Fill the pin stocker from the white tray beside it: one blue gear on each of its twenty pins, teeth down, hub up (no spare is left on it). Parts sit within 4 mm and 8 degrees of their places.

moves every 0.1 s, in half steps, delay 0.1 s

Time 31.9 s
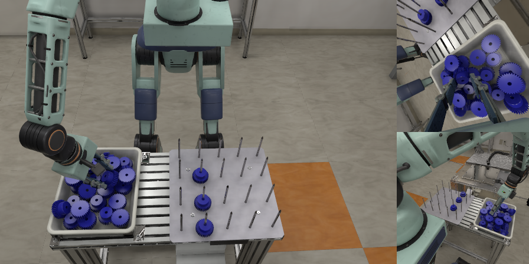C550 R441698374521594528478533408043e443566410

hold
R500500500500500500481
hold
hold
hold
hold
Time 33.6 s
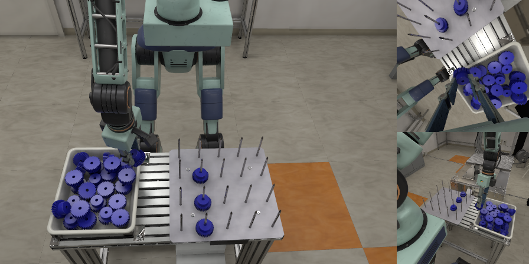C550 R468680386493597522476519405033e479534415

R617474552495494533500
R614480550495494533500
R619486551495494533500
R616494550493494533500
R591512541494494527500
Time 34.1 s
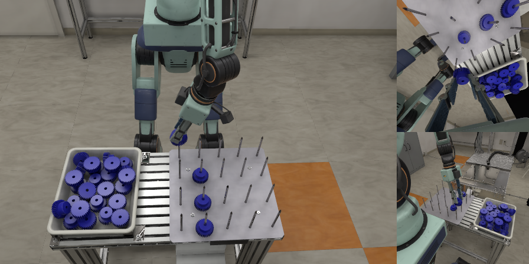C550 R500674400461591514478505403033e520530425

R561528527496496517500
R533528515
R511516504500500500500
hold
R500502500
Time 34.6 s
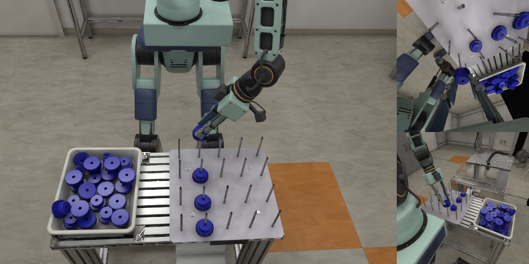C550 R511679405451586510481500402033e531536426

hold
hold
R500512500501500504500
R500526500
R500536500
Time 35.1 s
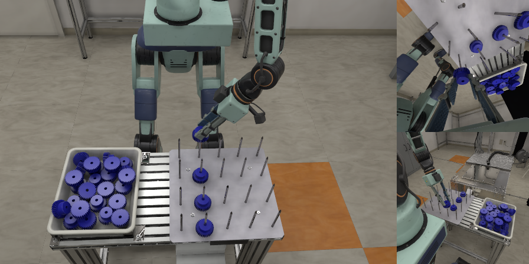C550 R511682405449586510480500402033e533539424

R500542500
R500560500
R502576500
R500578500
R500568500498500500500
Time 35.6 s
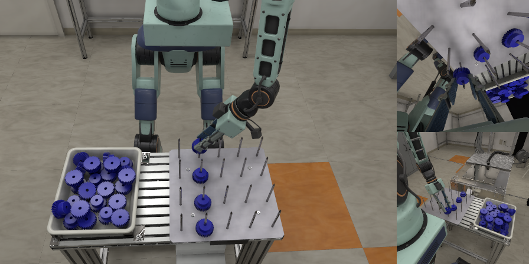C550 R511700405449585511480501402033e540554418

R500550500
R502532500500500500510
R502514500
R500504502
hold
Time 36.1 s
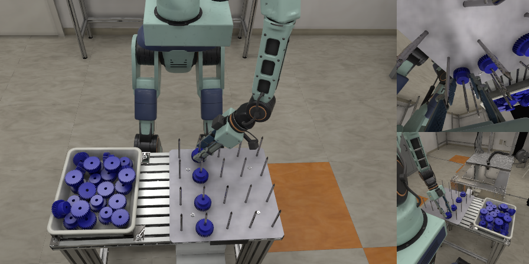C550 R511708405449585511480500402043e543561415

hold
hold
R500470500
R498436498500500500514
R480408489503506504500
R458402478505514507500
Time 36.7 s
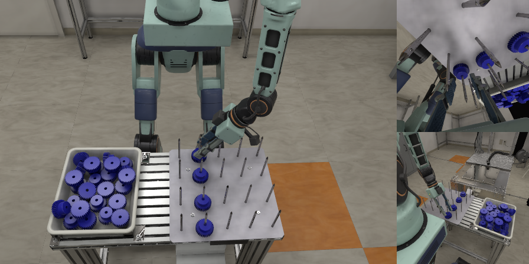C550 R511698405449585511480500402047e538551418

R427422458508526513500
R401454446513534520500
R385480436515538522500
R381494435516540524500
R382508437514540524500
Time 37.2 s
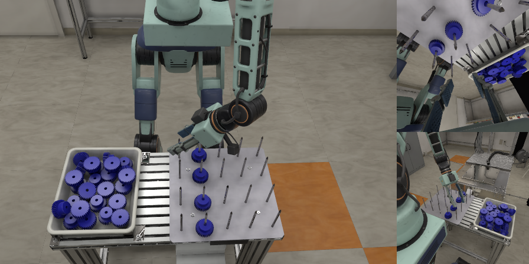C550 R487683391443575534453504412057e520555406

R386522438513538522500
R384534442511536523500
R386544454511534521500
R409548487506522513500
R430548516503512508500
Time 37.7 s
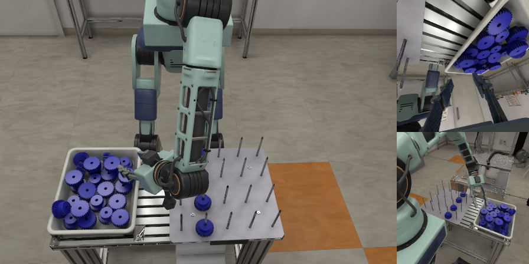C550 R457691377447558562425502434057e501587392

R462532520
R483516511
hold
hold
hold
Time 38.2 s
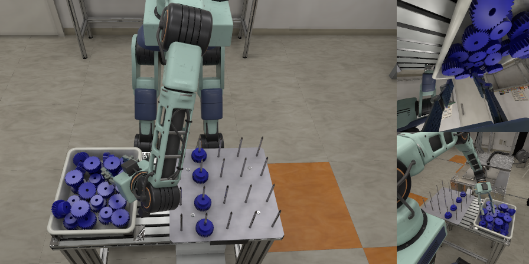C550 R449697380447556564423501436057e499590391

hold
R492508511
R483518521
R481520523
R486516518
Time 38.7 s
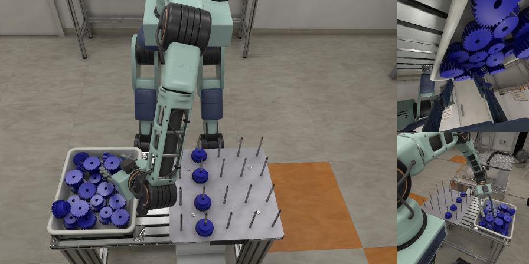C550 R447700384447556564423501436057e498591391

R492508511
hold
R500500500
R500500500500500502482
hold
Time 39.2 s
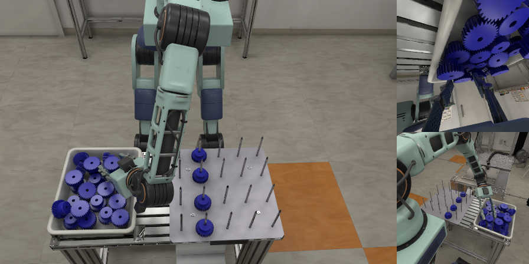C550 R446701385447556564423500436057e498591391

hold
hold
hold
hold
hold
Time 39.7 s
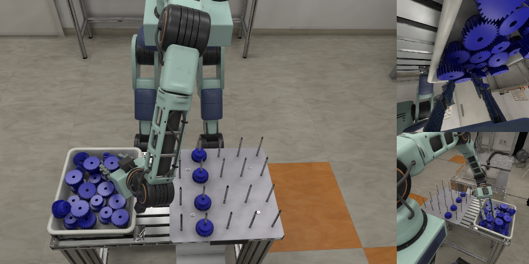C550 R446701385447556564423500436048e498591391

hold
R500476500490510503500
R498448500479520507500
R498424500470528513500
R500412500464536515500
R506414499460542518500e510396529
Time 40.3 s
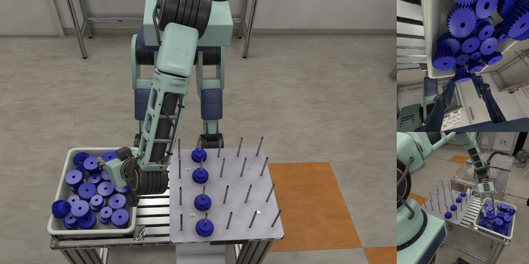C550 R445689385453563561414484451048e498571394

R508428501462542518500
R514444500462540518500
R518458499462540518500
R524474500462540518500
R530490500462540518500
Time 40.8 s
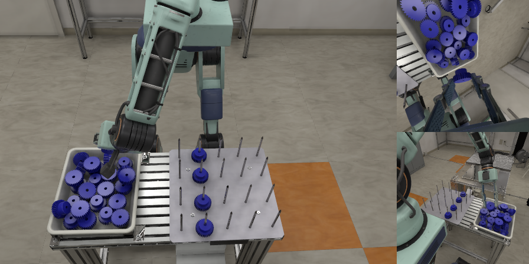C550 R449672385463578550409458498048e503550404

R534506499462538518500
R540520498460540518500
R544534498460540516500
R546540497460538516500
R548542499460538518500
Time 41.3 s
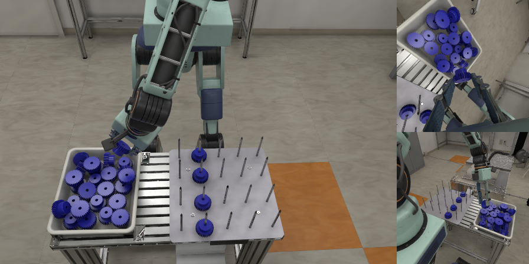C550 R460677385464588531426453547048e515546409

R550542499460540518500
R548544499460540516500
R550544499460540516500
R550544499460538518500
R550544499460538518500
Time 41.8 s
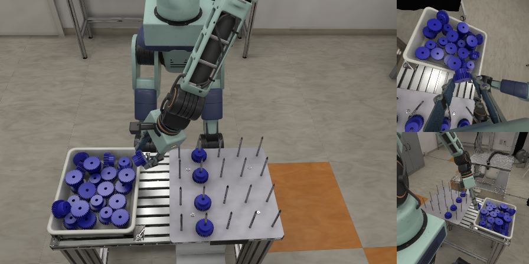C550 R472688384458590513455467583048e532552414

R550546497460540518500
R548546497462538516500
R536548499471528512500
R524548498481518509500
R512536498490508503500
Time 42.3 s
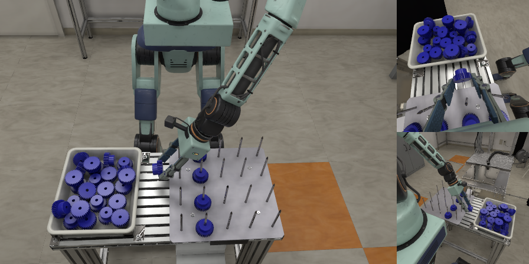C550 R484701384446584499490495599048e558572425

R504518499496502501500
hold
hold
hold
hold
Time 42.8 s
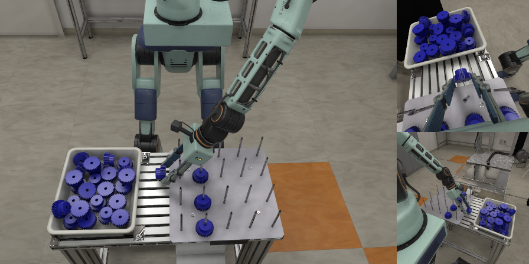C550 R486706383445583497494499600048e561578427

R500510500500500498500
R500518500499500496500
R500516500
R500508500500500498512
R500504500500500500500
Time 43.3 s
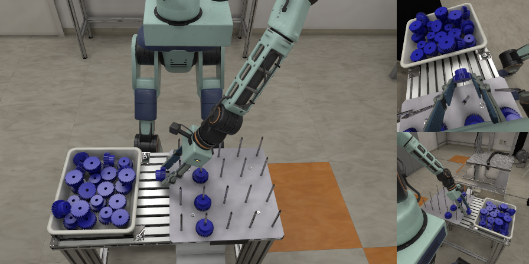C550 R485709384446584497494500600048e560579425

hold
hold
hold
hold
R494500501502500488500
R490498501502500473500
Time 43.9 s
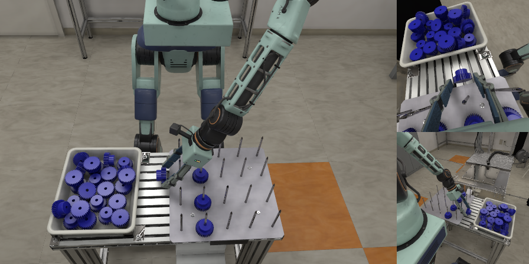C550 R486709384447585497493499600061e557577422

R488498500503500463500e368408416
R490496499504500457500e332408418
R488496500504500457500e308420429
R486496498502500457500e294438447
R488498498502500457500e297460469
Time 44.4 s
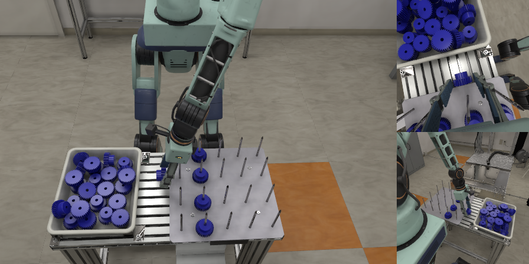C550 R482709384480598500493498600061e513555403

R486498498503500453500e302480489
R484500498505500449500e308500502
R485500496502500445500
R484502498504500443500
R482502499503500441500
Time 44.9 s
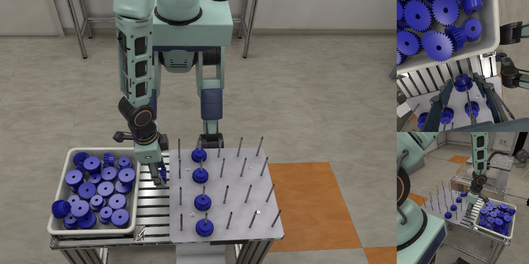C550 R479709384525597503493499600061e465557403

R484504498503500439500
R486506500502502445500
R488506502503500455500
R492504501501500467500
R498502500500500484500
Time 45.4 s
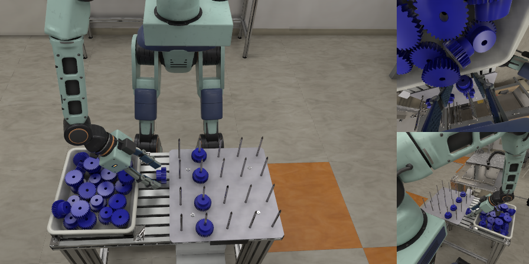C550 R475710383567574506492499600061e440577408

R500500502501502494500
R500500500
R500502500500500500500
hold
hold
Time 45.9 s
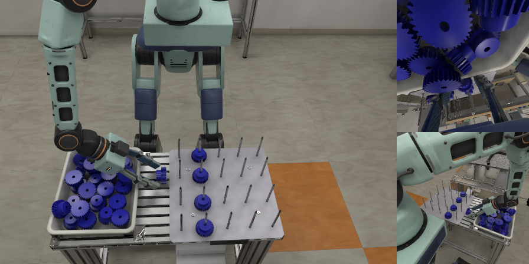C550 R475710384570571506493499600061e439578408

R500500500500500500463
hold
hold
hold
hold
